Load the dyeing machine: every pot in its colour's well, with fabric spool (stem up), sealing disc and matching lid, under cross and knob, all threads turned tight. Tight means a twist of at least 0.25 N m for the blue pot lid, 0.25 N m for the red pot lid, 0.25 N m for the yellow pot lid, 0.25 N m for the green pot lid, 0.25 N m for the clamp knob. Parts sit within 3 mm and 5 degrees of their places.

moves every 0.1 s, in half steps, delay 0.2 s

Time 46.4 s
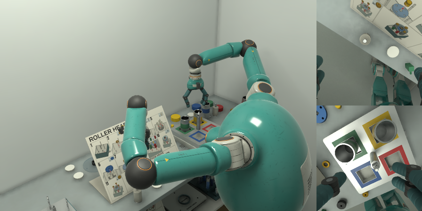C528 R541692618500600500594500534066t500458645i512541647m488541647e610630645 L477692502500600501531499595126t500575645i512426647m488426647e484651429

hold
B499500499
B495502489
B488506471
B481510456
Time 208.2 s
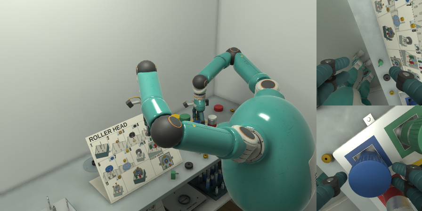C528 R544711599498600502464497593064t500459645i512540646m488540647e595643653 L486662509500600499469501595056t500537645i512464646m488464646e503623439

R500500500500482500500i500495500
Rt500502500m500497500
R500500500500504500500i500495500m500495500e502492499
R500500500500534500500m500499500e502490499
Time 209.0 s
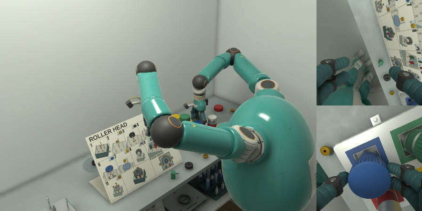C528 R544711600498600502484498599052t500464645i512532647m488535647e595643653 L486662509500600499469501595056t500537645i512464646m488464646e503623439

R500500500500616500500t500525493m500479495
R500500500500618500500i500482496m500478495
R500500500501618502500t500523494m500479495
R500500500501616502500t500522494i500483496m500480495e504488498
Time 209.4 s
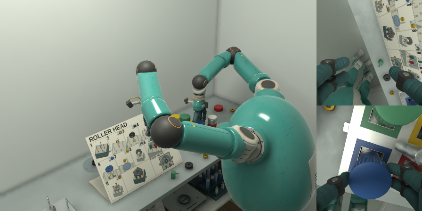C528 R544711600498600501565500576049t500467645i512532646m488534646e595641652 L486662509500600499469501595056t500537645i512464646m488464646e503623439

R499500498500618500500t500521495i500484497m500480496
R499500498500618500500m500481496
R500500500501616502500t500520495e504490498
R500500500501618502500i500485497
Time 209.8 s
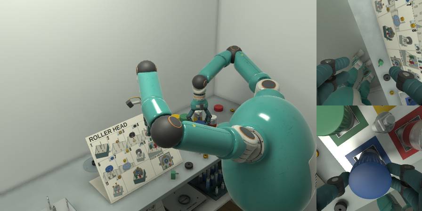C528 R544711600498600501600502498049t500467645i512532646m488534646e595639652 L486662509500600499469501595056t500537645i512464646m488464646e503623439

R498500501501618502500m500482496
R498500501501618502500e501490497
R498500501501614502500
R498500501501596502500
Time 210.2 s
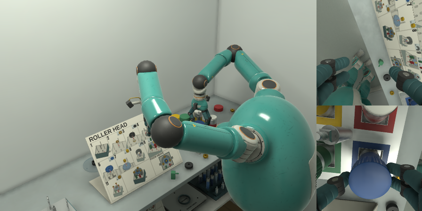C528 R544712600498600501562502422049t500467645i512532646m488534646e596637652 L486662509500600499469501595056t500537645i512464646m488464646e503623439

R498500501501574502500
R498500501501554502500
R498500501500540500500e501492497
R497500504500528500500
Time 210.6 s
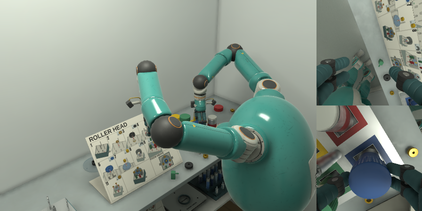C528 R544712600497600501509501400049t500467645i512531646m488534646e596636651 L486662509500600499469501595056t500537645i512464646m488464646e503623439

R496500502501518502500
R496500502501510502500t500519495i500486497
hold
hold
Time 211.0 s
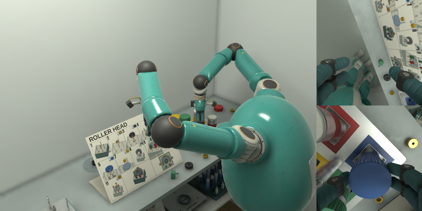C528 R544712600497600501495501400049t500467645i512531646m488534646e596635651 L486662509500600499469501595056t500537645i512464646m488464646e503623439

R496500502500510500500
R496500502500518500500
R497500504501522502500
R497500504501520502500
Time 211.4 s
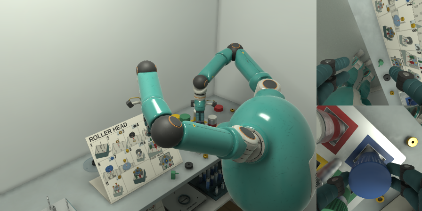C528 R544712600497600501490500400049t500467645i512531646m488534646e596635651 L486662509500600499469501595056t500537645i512464646m488464646e503623439

R496500502500516500500
R496500502500514500500
hold
R497500504501510502500
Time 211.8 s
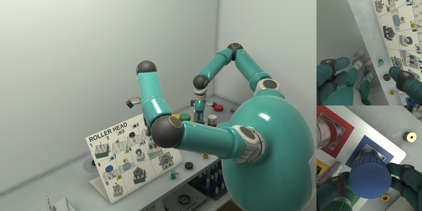C528 R544712600497600501481500402049t500467645i512531646m488534646e596635651 L486662509500600499469501595056t500537645i512464646m488464646e503623439

hold
hold
R496500502502504499500t500514497i500489498m500487498
Rt500505499i500496499m500495499
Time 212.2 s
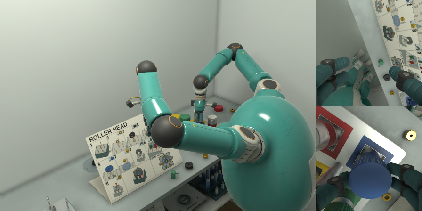C528 R544712600497600501479500402049t500467645i512531646m488534646e596635651 L486662509500600499469501595056t500537645i512464646m488464646e503623439

Rt500499500i500501500m500501500
R497498504t500498500i500502500m500502500
R497482504t500497500i500503500m500503500
R498460505t500497500i500504500m500505500
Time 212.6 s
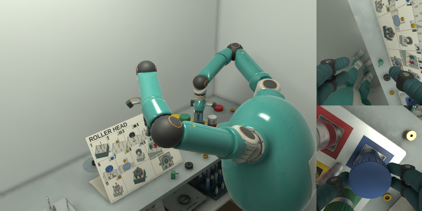C528 R544712600498600501478501402053t500464645i512534646m488535646e596635651 L486662509500600499469501595056t500537645i512464646m488464646e503623439

R506440519500502500500t500495500i500506500
R512432539500502500500
R511440562499504498500t500492500i500508500m500506500
R504458580t500494500m500506500
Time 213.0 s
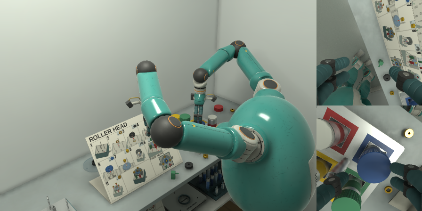C528 R545700604497600501476501403062t500460645i512539647m488539646e603631651 L486662509500600499469500595056t500537645i512464646m488464646e503623439

R487488589499502498500
R471514593499504498500e518512508
R463532591
R458540586500504500500
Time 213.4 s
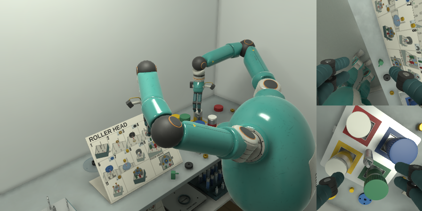C528 R543696623498600500474500404073t500454645i512545647m488545646e612633653 L486662509500600499469501595056t500537645i512464646m488464646e503623439

R458544582
R457546580
R454548579503502501500
R454548579502504499500
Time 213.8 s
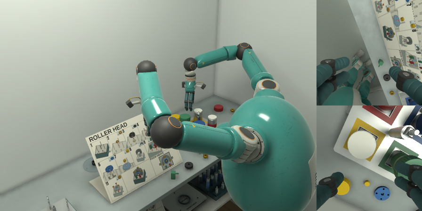C528 R534705641499600500472499404074t500454645i512545646m488545646e607638655 L486662509499600499469500595056t500537645i512464646m488464646e503623439

R454548579500504500500
R453550578501504502500
R458558573e451534493
R462564564501502502500e449538489
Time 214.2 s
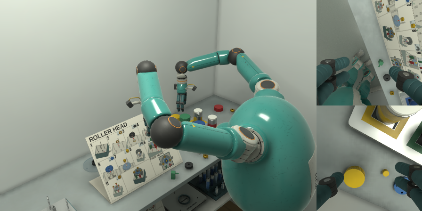C528 R524715659500600500469499405074t500454645i512545646m488545646e597645654 L486662509500600499469501595056t500537645i512464646m488464646e503623439

R474558541
R488548520
R497530506
hold
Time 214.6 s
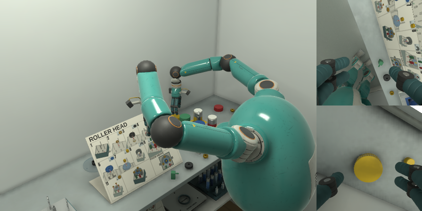C528 R518728669499600499468499405074t500454645i512545646m488545646e589653653 L486662509500600499469501595056t500537645i512464646m488464646e503623439

R499500498
hold
hold
hold
R494512501501500497500
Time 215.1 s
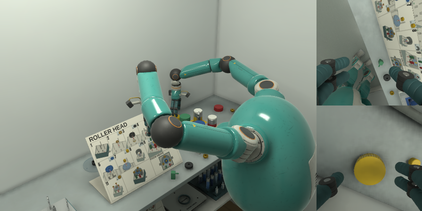C528 R518729669499600500468500405074t500454645i512545646m488545646e589654653 L486662509500600499469501595056t500537645i512464646m488464646e503623439

R488526504
R490536503
R494536501t500505500i500496500m500496500
R498532501t500512500i500488500m500488500
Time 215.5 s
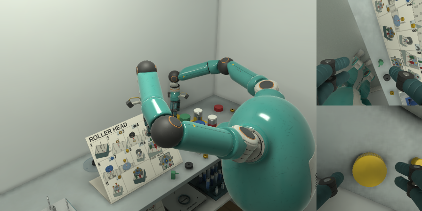C528 R516733670500600500468500405074t500454645i512545646m488545646e586657652 L486662509500600499469501595056t500537645i512464646m488464646e503623439

R500526500t500512500i500488500m500488500
R500514500t500511500i500488500m500488500
Rt500506499i500495499m500495499
Rt500515497i500489498m500489498
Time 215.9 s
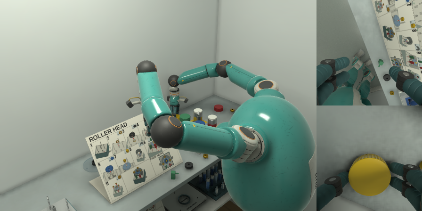C528 R516739670500600500468500405053t500465645i512534647m488535647e585660651 L486662509500600499469501595056t500537645i512464646m488464646e503623439

Rt500525493i500483496m500482496
Rt500526492i500482496m500481496
Rt500526492i500480495m500479495
Rt500524493i500480496m500480496
Rt500523493i500481496
Rt500522494i500482496m500481496
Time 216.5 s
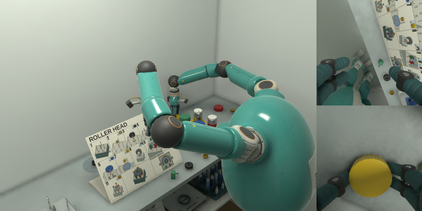C528 R516739670500600500468500405049t500467645i512533646m488534646e585660651 L486662509500600499469501595056t500537645i512464646m488464646e503623439

Rm500482496
R500496500t500521494i500483496
R500476500
R500454500500496500500i500483497
R503438496500470500500
R508436489497440499500
R513444486497418499500
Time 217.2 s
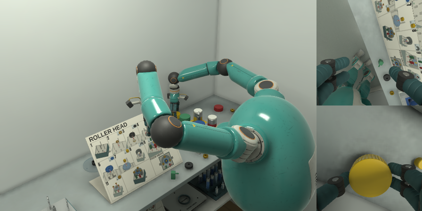C528 R517730669500600500477501403049t500467645i512533646m488534646e587655652 L486662509500600499469501595056t500537645i512464646m488464646e503623439

R514456483498406501500
R514460483496402502500
R516460482496400500500
R516462482497398499500e520476503
